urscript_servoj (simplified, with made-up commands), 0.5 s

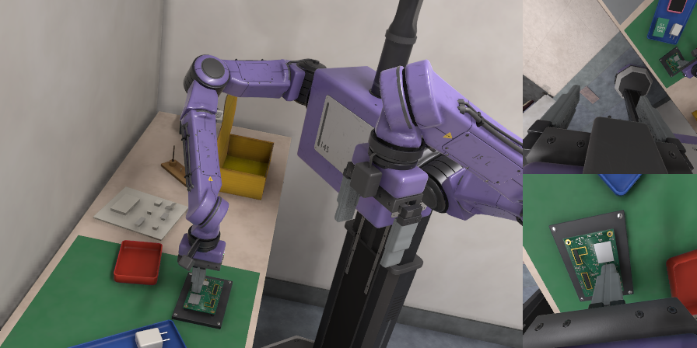R joints 97 9 56 89 81 67 4, 461 2 37, 0 0 -100, 80 -61 0, 0. L joints 155 65 56 91 49 156 137, 426 403 476, 0 0 -100, 0 -100 0, 94. Torso joints 805. Base. Camera 922 831 918, -49 -70 -51, -86 49 15
right: servoj([1.6991, 0.1518, 0.9754, 1.5489, 1.4107, 1.1752, 0.0705])
right: rq_move(255)
left: servoj([2.7091, 1.1292, 0.9720, 1.5826, 0.8489, 2.7289, 2.3839])
left: rq_move(0)
set_torso([0.805])
set_base([0.000, 0.000, 0.0000])

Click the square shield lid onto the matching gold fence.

right: servoj([1.6758, 0.1423, 0.9678, 1.5246, 1.4097, 1.1667, 0.0627])
left: servoj([2.6957, 1.1197, 0.9762, 1.5670, 0.8542, 2.7215, 2.3829])
set_torso([0.803])
set_base([0.000, 0.000, -0.0002])
